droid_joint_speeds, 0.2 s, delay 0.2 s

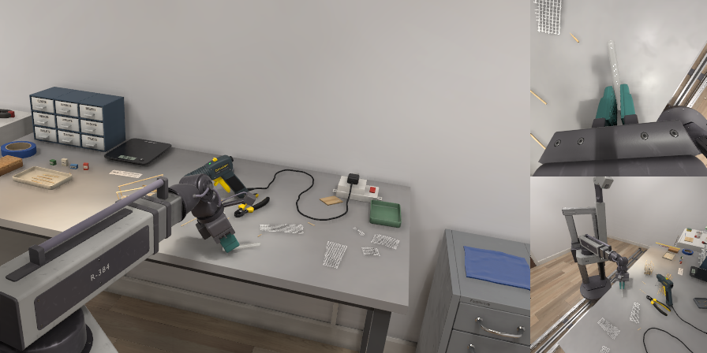R joints -26 34 34 -22 -69 -132, 556 178 23, 47 -15 -87, -31 -95 0, 10. Torso joints 462. Base. Camera -108 -730 694, 59 70 -39, 78 -62 7

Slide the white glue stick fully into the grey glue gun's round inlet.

[0.00, 0.000, 0.000, -0.01, 0.00, 0.00, 1.00, 0.103, 0.000, 0.000, 0.00]
